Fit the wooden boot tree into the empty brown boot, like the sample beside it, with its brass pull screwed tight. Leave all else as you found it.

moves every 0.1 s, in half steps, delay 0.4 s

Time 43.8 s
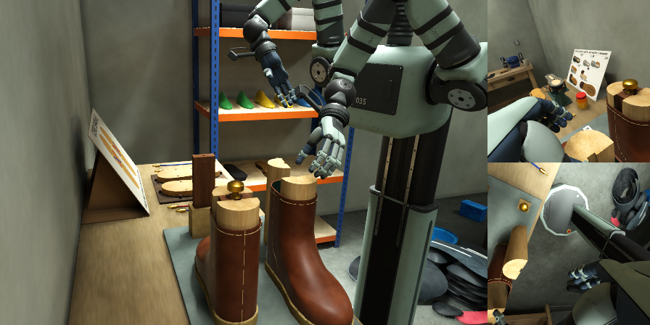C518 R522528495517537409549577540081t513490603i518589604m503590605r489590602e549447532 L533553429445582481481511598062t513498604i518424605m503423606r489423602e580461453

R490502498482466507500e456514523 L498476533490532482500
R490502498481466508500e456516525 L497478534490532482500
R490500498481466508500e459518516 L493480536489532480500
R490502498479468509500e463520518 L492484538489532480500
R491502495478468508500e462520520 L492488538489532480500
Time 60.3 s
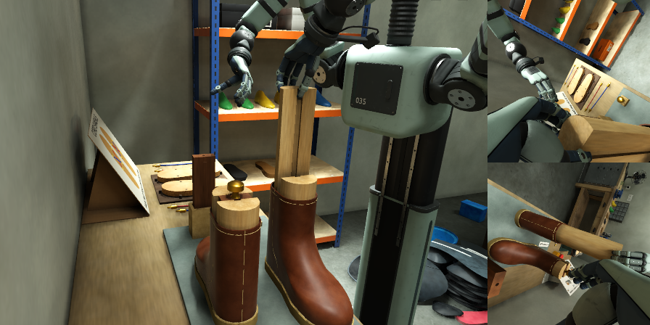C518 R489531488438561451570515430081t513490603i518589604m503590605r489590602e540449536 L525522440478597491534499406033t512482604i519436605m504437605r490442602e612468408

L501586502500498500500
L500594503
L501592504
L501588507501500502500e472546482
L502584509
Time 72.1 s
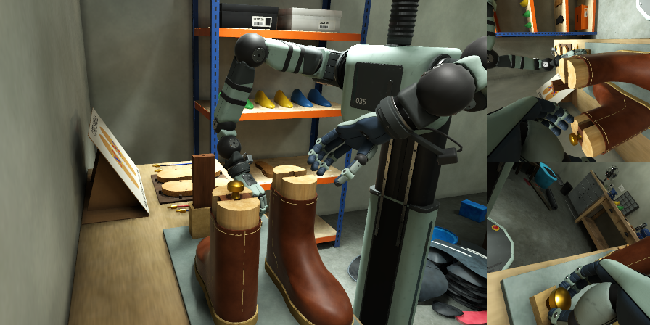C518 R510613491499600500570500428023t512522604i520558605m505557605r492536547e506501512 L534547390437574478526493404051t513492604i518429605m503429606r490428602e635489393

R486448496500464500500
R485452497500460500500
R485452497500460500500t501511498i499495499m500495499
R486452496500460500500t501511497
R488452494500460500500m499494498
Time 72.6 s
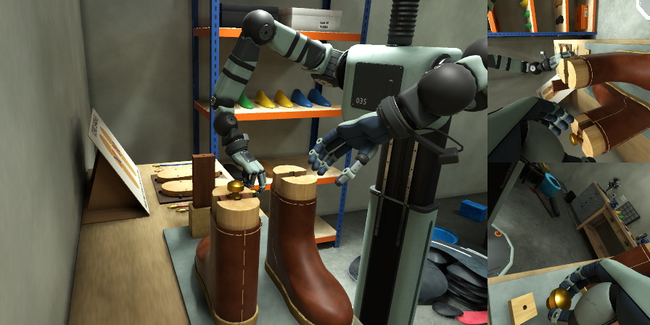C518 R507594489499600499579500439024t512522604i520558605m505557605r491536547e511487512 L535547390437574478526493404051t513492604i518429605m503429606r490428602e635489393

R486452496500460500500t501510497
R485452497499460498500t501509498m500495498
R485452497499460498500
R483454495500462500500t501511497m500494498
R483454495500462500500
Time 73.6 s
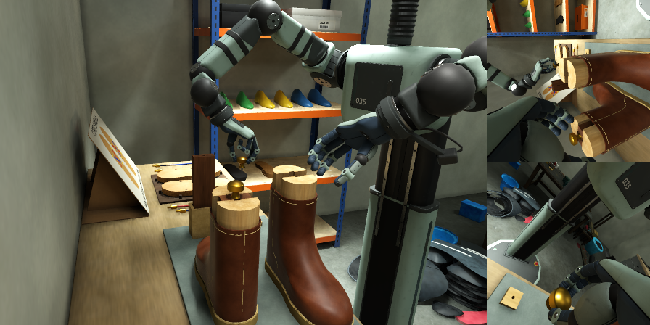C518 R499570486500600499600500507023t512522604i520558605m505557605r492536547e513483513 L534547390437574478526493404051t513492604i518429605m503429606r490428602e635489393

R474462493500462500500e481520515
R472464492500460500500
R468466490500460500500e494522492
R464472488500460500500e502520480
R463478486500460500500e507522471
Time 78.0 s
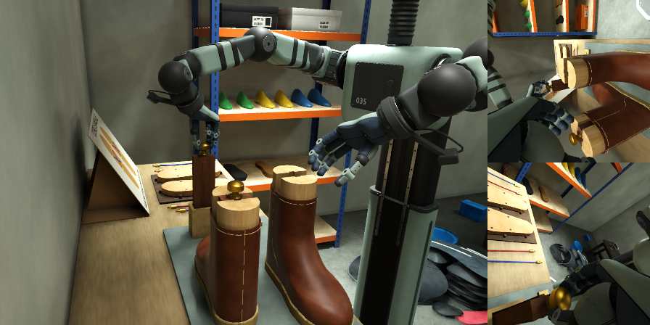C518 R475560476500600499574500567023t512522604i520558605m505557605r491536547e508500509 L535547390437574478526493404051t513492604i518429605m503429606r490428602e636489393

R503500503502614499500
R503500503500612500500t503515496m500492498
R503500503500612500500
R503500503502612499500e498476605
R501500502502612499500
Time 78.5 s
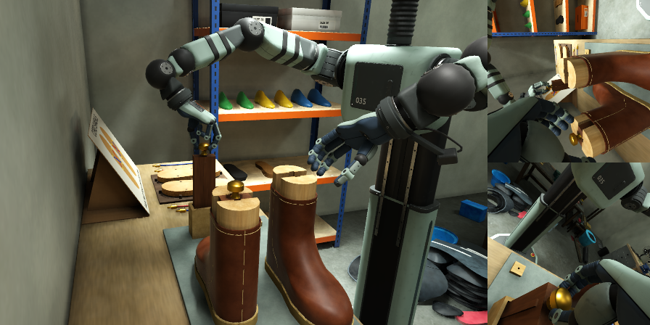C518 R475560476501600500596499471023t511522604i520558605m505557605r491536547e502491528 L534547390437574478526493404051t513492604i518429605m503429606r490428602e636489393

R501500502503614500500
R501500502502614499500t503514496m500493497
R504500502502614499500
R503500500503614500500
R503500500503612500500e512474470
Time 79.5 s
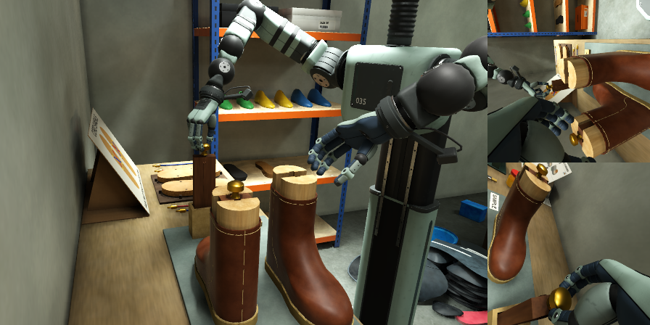C518 R475560477502600500430501429023t512522604i520558605m505557605r492536547e506477553 L534547390437574478526493404051t513492604i518429605m503429606r490428602e635489393

R501502502504616499500t503512497i499494498e549512357
R501502502504616499500t503511497i499495498m500495498e567516358
R501502502504616499500i499495499m500495499e575532364
R503502500503608500500t502509498i499496499m500496499e562556383
R503500497500576500500t500503500i500499500m500499500
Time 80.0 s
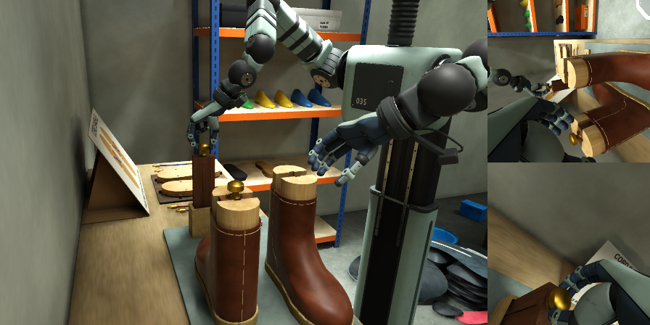C518 R475560477501600499403502524023t513522604i519558605m505557605r492536547e515473521 L535547390437574478526493404051t513492604i518429605m503429606r490428602e635489393

R502500499500538500500t500499500i501500500m500500499e520536458
R501502504500514500500i500501500m500501500
Rt501500500m500501500
Rt501500500i499502500m500501500
Rt501497500i500503500m500503500
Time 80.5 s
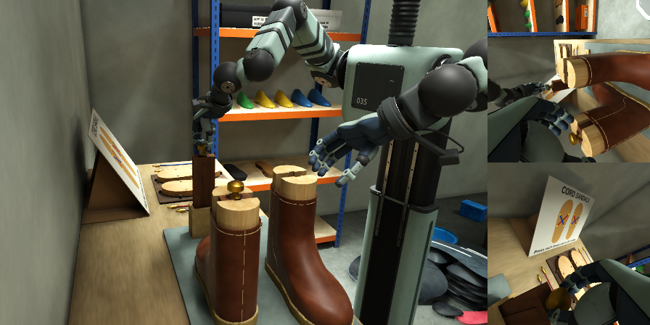C518 R475560476501600499448501585025t512520605i520558605m506557605r491536547e528482497 L534548390437574478526493404051t513492604i518429605m503429606r490428602e635489393

Rt500494500i500505500m500506500r500499502
Rt500495499m500505500r500498505
Rt500498500r500498505
R498498504i500500501r500499505
Ri500499500r500499504
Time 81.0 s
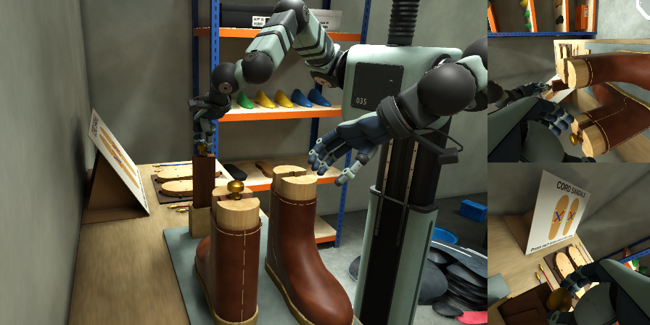C518 R476561476501600499449501586032t513517605i520562605m506561605r492536547e528482497 L535547390437574478526493404051t513492604i518429605m503429606r490428602e635489393

Ri500499500
R503500503r500500502
hold
R501500504500492500500
R501498504500478500500
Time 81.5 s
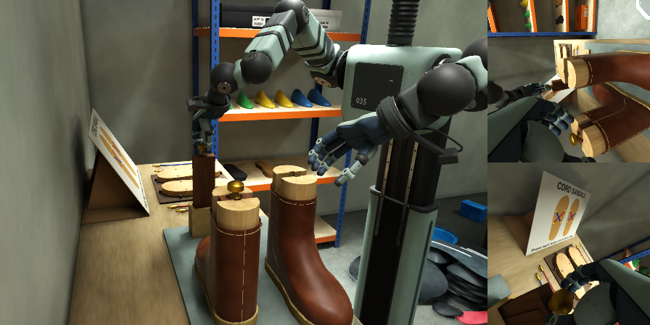C518 R475560476501600499449501586036t513515605i520563605m506564605r492534555e528483496 L534547390437574478526493404051t513492604i518429605m503429606r490428602e635489393

R499496506499452498500
R501496504497420500500
R503496503496400501500
R504498502496394501500
R503500503497394500500
R501500502497394500500
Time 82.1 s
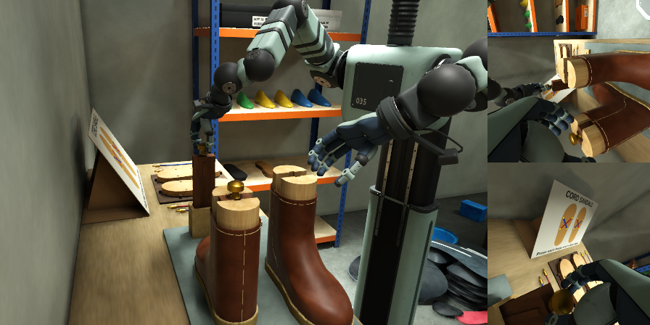C518 R475560476501600500429501571036t513515605i520563605m506564605r492534555e527474504 L534547390437574478526493404051t513492604i518429605m503429606r490428602e635489393

R501498502496394501500
R500498503496394501500
R499498506497394500500
R499498506497394500500
R498498504496394501500
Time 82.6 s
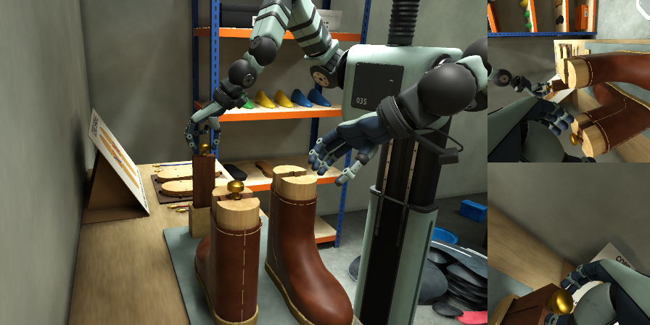C518 R476560476502600500402501482036t513515605i520563605m506564605r492534555e523462526 L535547390437574478526493404051t513492604i518429605m503429606r490428602e635489393

R497500503497394503500
R498500501498392501500
R500500503498394501500
R500500503497394500500
R501500504497394500500
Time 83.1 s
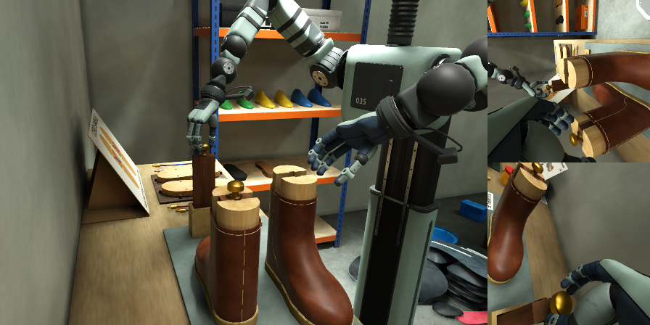C518 R476560476501600499459500409036t513515605i520563605m506564605r492534555e512468546 L534547390437574478526493404051t513492604i518429605m503429606r490428602e635489392

R501500504498394501500
R503500503498394501500
R503500503498394501500
R503500503500394500500
R503500503500394500500
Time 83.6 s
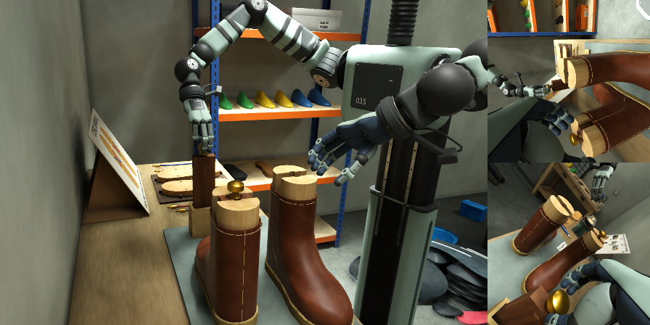C518 R475560476501600499552499415036t513515605i520563605m506564605r492534555e504481539 L534547390437574478526493404051t513492604i518429605m503429606r490428602e635489393

R504500505500394500500e508574424
R504498505498394501500t500504500i500497500m500497501e522548423
R505496503498396501500t500505500i500495500m500496500e532520425
R505496503500396500500t500505500m500495500e535506435
R504496502498394501500t500505500i500495500m500495500e536494442
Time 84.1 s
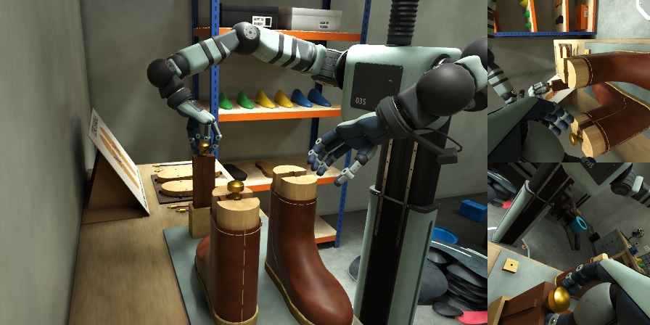C518 R475561476501600499600499495036t513515605i520563605m506564605r492534555e501502522 L534547390437574478526493404051t513492604i518429605m503429606r490428602e636489393

R503498503498416501500t500505499i500498500m500498500
R502498506500458500500t501518494i499492498m499492497r500500498
Rt503530488i498486495m499487494
Rt502527489r500500497
Rt502525491i499485496m500487495
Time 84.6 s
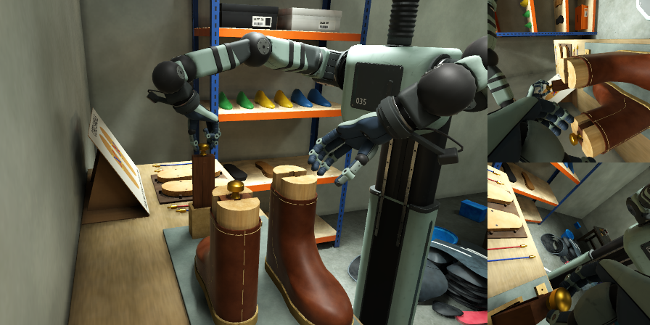C518 R475560475501600499562500579026t513520605i520559605m506559605r492534555e509501507 L535547390437574478526493404051t513492604i518429605m503429606r490428602e636489393

Rt502523492m500488496r500500498
Rt501521493i499487497m500489497r500500498
R505498503t501518494i498490497m500491497r500500498
Rt501514496i498492498m500493498r500500498
R504498505t500511497i499494498m500495498r500500498
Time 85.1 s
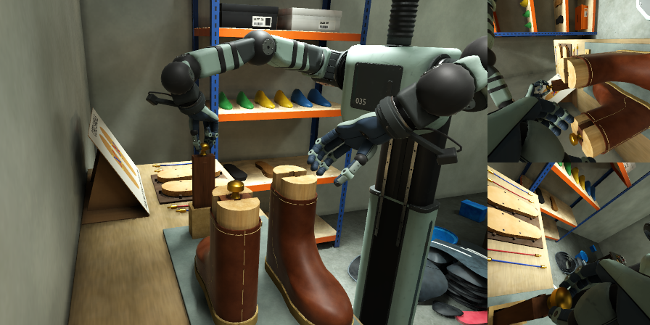C518 R475560476501600499553500585022t513523604i520558605m505557604r492534552e510501506 L534547390437574478526493404051t513492604i518429605m503429606r490428602e636489393

Rt500509498i499495499m501496499r500501498
Rt500508498i499496499r500501498
R504498505500502500500t500508498m500496499
R504498505500516500500i499495499r500501499
R502498506500536500500t500510498m500495498
R501500504501568502500t501511498i499494499r500501499
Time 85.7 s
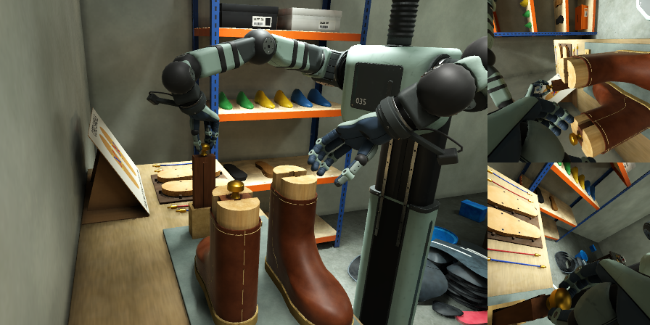C518 R475560476501600499553500584024t513522604i520558605m505558605r492535548e510501506 L534547390437574478526493404051t513492604i518429605m503429606r490428602e636489393

R501500504501596502500t501511497
R502498506502610499500t502511497
R502498506502612499500
R502498506502612499500
R504498505502614499500
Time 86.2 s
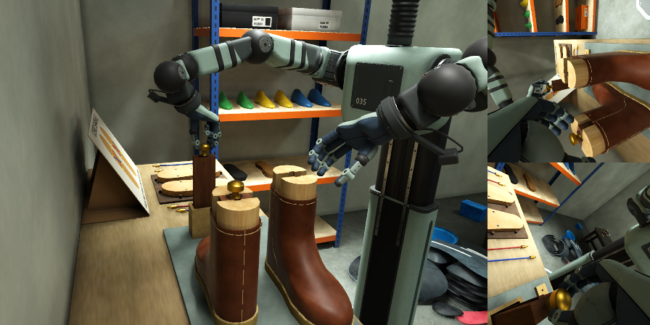C518 R475560476500600499586500552023t512522604i520557605m505558605r492536547e507500512 L534547390437574478526493404051t513492604i518429605m503429606r490428602e636489393

R504498502500614500500
R504498502500612500500
R503498503502612499500e501468600
R501498502502612499500
R501498502503612500500t504511497m500494498
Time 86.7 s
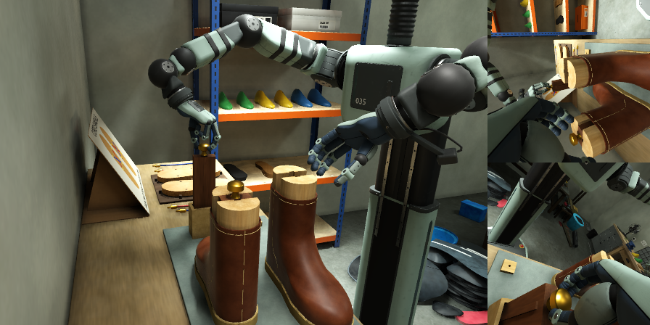C518 R475560476501600500588499452023t512522604i520558605m505558605r492536547e502488533 L534547390437574478526493404051t513492604i518429605m503429606r490428602e636489393

R503498500501614502500
R503498500500614500500
R503498500500614500500t502512497i499493498
R500498500503614500500e513472469
R500498500503614500500t502513497
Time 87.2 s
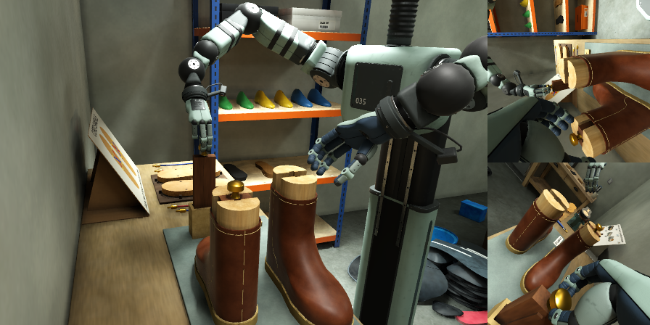C518 R476560476501600500504500400023t513522604i520558605m506558605r492536547e504480556 L534547390437574478526493404051t513492604i518429605m503429606r490428602e635489393

R502498499503612500500m499494498
R502498499503612500500
R502500499503614500500
R502500499503616500500
R502500499503616500500t503512497
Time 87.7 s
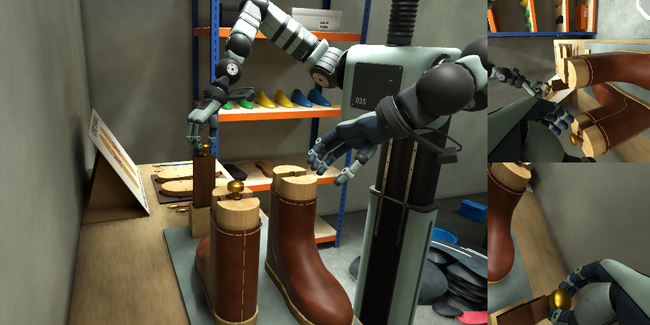C518 R476560477502600499417501445023t512522604i520557605m505558605r492536547e509472547 L534547390437574478526493404051t513492604i518429605m503429606r490428602e635489393

R501500502504616499500i499494498e555528368
R503500503503616497500t503511497m501495498e570534368
R503498500503608500500t502509498i499496499m500497499e563554381
R503498497501576502500t500503500i500498500m500499500
R502498499500538500500t499500500i500500501m499500500e520536458
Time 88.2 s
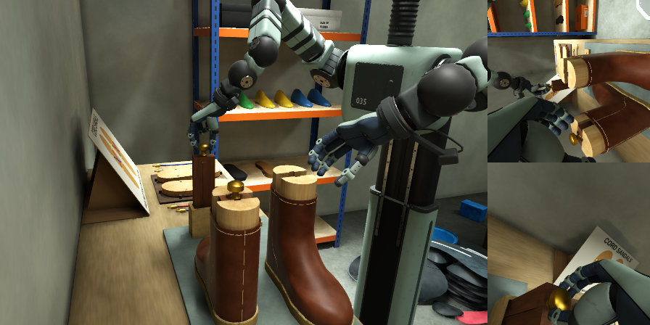C518 R475560477501600499410501544023t513522604i520557605m505557605r492536547e519474514 L534547390437574478526493404051t513492604i518429605m503429606r490428602e635489393

R501500504500514500500t500499500m500501500
Ri500501500
Rt501499500m500501500
Rt501497500i500504499m500503500
Rt500495500i500506500m500505500r500499502
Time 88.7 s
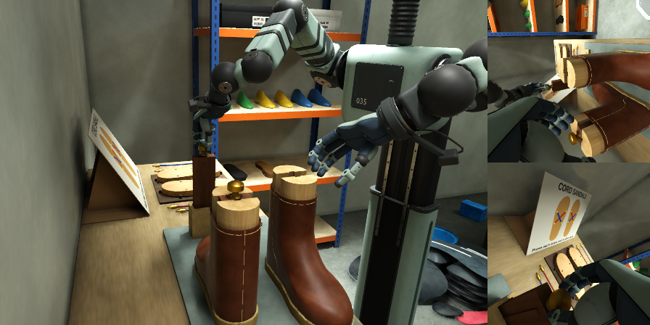C518 R475560476501600499449501586026t512520605i520558606m504558605r492536547e528482497 L534547390437574478526493404051t513492604i518429605m503429606r490428602e635489393

Ri500505500m500504500r500499504
R499500506i500502500r500499504
Rr500499505
R499500506i500499500m501500500r500499504
Rr500499504
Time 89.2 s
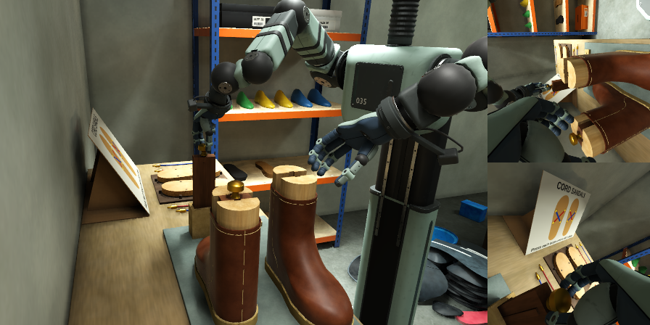C518 R476560476501600500449501586035t513516605i520564605m505563605r492535549e528483496 L534547390437574478526493404051t513492604i518429605m503429606r490428602e635489393

hold
hold
R501500504499478498500
R501500504497450500500
R501496504497420500500
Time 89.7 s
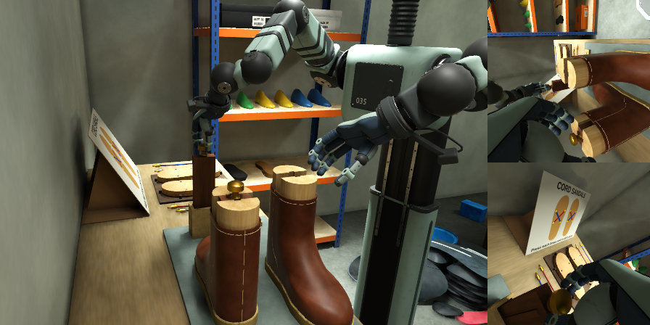C518 R475560476501600500449501586036t513515605i520563605m506563605r492534555e528483496 L534547390437574478526493404051t513492604i518429605m503429606r490428602e635489393

R503496503498398501500
R504498502496388501500
R503500503496388501500
R500500503496388501500
R500498503497386500500
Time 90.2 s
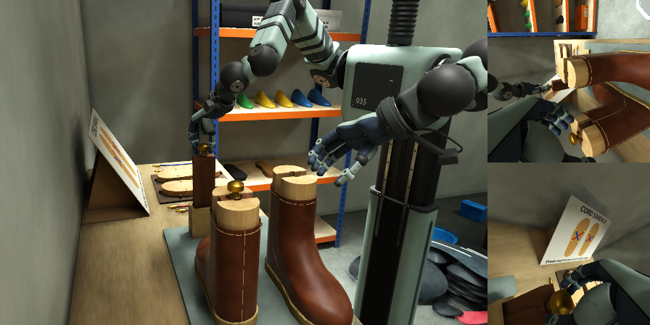C518 R475560476501600500412501548036t513515605i520563605m506563605r492534555e527471508 L534547390437574478526493404051t513492604i518429605m503429606r490428602e635489393

R500498503497386500500
R500498503496388501500
R498500504496388501500
R498498504497386500500
R498500504497386500500
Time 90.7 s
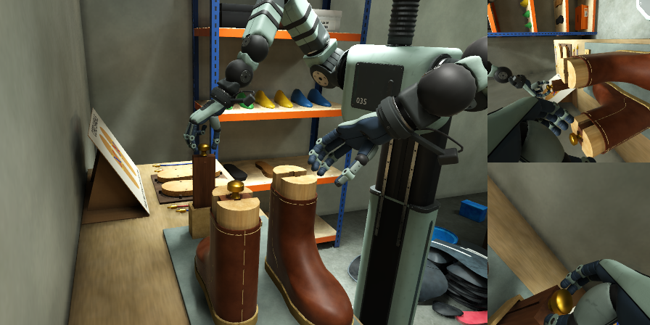C518 R476560476501600500414501449036t513515605i520563605m506563605r492534555e520463533 L534547390437574478526493404051t513492604i518429605m503429606r490428602e635489392

R497500503497386500500
R498500504498386501500
R500500503498386501500
R501500504497386500500
R501500504497386500500
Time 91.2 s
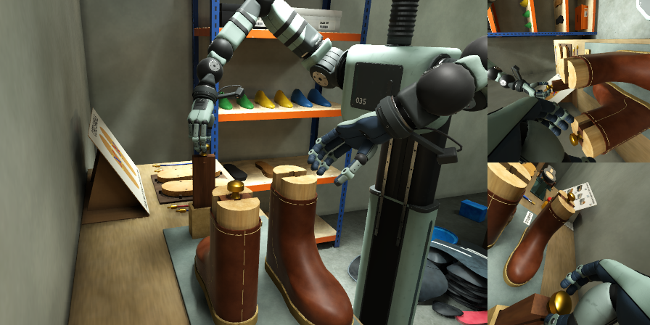C518 R475560476501600499499499400036t513515605i520563605m506563605r492534555e509472546 L534547390437574478526493404051t513492604i518429605m503429606r490428602e635489392

R501500504498386501500
R503500503498386501500
R504500505498388501500e498588422
R504500505500388500500t500503500i500498500m500499500
R505498503500388500500t500506500i500495500m500495500e524550419
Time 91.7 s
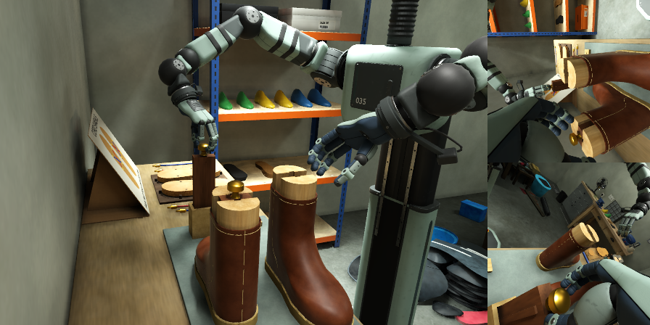C518 R475560476501600499586499449036t513515605i520563605m506563605r492534555e501490532 L534547390437574478526493404051t513492604i518429605m503429606r490428602e635489393

R505498503498388501500i500495500e534522421
R505496503498386501500t500505500i500495500m500495500e538496433
R505496503498394501500t500504499i500498500m500499500
R503496503500434500500t501515496i499493498m499494498r500500499
R501498504501476502500t502526490i499488496m499489495r500500497
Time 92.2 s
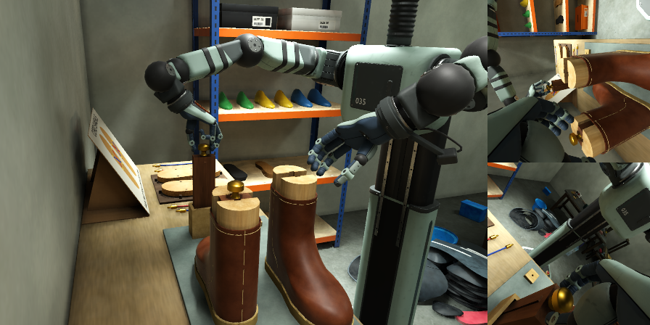C518 R475561476501600498588500548028t513519605i520560605m506560605r492534555e505504513 L534547390437574478526493404051t513492604i518429605m503429606r490428602e636489393

Ri499487496m499488495
R502498506500500500500t502523492m500488496
Rt501521493m500489496r500500498
Rt501519494i498488497m500490497r500500498
Rt500516495i498491498m500492498r500500498
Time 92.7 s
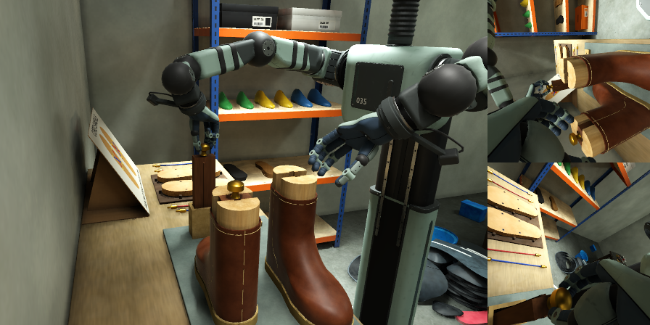C518 R475561476501600499553500585022t513524604i520558605m505558604r492534553e509502506 L534547390437574478526493404051t513492604i518429605m503429606r490428602e635489393

Rt500514496i498492498m500493498r500500498
Rt500511497i499493498m500494498r500500498
R502498506t500509498i499494499m500495499r500501498
Rt500508498
R504498505r500501499
Ri499495499m500496498r500501499
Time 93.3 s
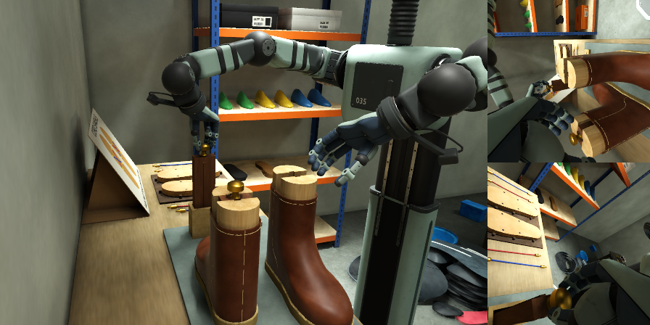C518 R475560476501600500554500584023t513522604i520558605m505558605r492534549e509502506 L534547390437574478526493404051t513492604i518429605m503429606r490428602e636489393

Rt499508498
R502498506500508500500r500501499
R502498506500524500500t499509498
R502498506500550500500t500511497i499494498m501495498
R502498506500584500500t501512497
R502498506500606500500t502512497m500494498
R502498506502612499500t503513497i499494499
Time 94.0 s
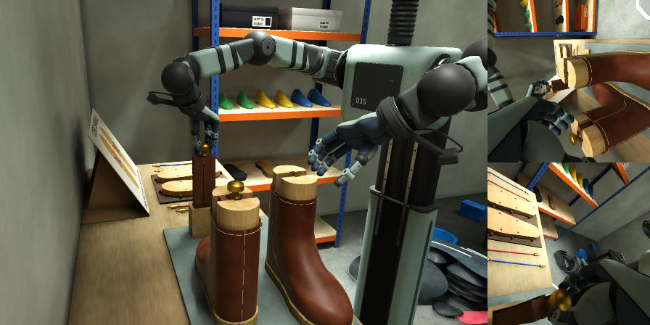C518 R475560476501600500560500580024t512522604i520557606m505558605r492536547e509502507 L534547390437574478526493404051t513492604i518429605m503429606r490428602e636489393

R503498503502612499500t504515496i499493498m499493497
R503498503502614499500
R503498503502612499500m500493498
R503498503502612499500
R504498502502612499500t503515496i499492498m500493498
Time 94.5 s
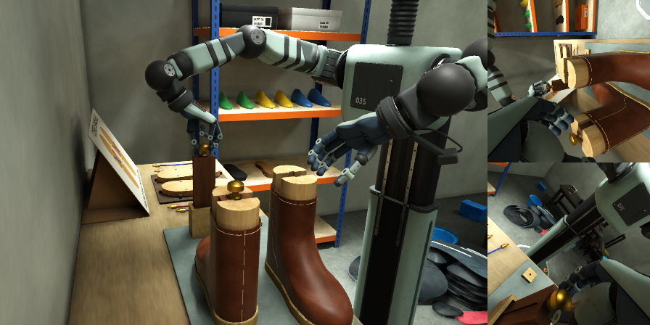C518 R475561476501600499600499502023t511522604i520557605m505558605r492536547e503496521 L534547390437574478526493404051t513492604i518429605m503429606r490428602e636489393

R504498502501614502500e506466596
R501498502501614502500
R501498502502612499500
R503498500502612499500
R502498499502614499500
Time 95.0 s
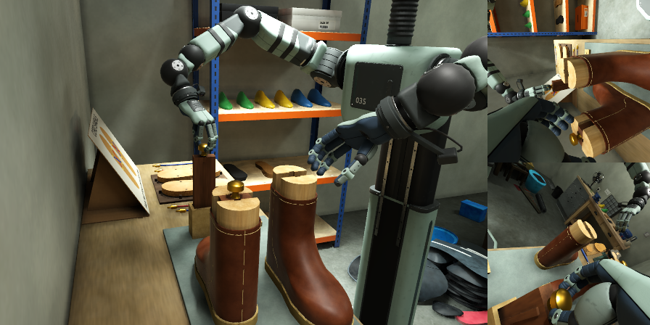C518 R476561476501600500562499421023t512522604i520557605m505558605r492536547e502485541 L534547390437574478526493404051t513492604i518429605m503429606r490428602e636489393

R502498499501614502500
R500498500503614500500e515470452
R501498502503614500500t504514496
R502498499503614500500
R502498499503614500500
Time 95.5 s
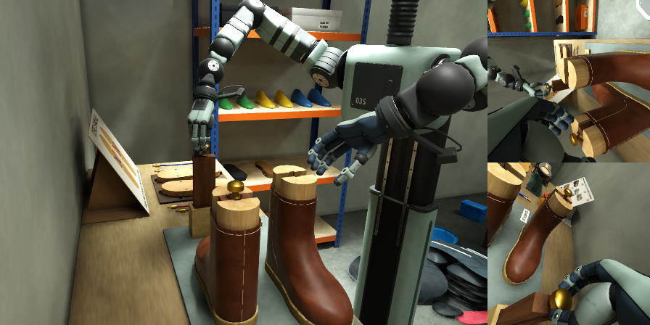C518 R476561476502600500454500411023t512522604i520557605m505558605r492536547e507476556 L534547391437574478526493404051t513492604i518429605m503429606r490428602e635489393

R502498499503614500500
R502498499503614500500
R503500500503614500500e540530372
R503500503503616500500e556536372
R501500504504616499500t501514496i499493498m500494498e565550374
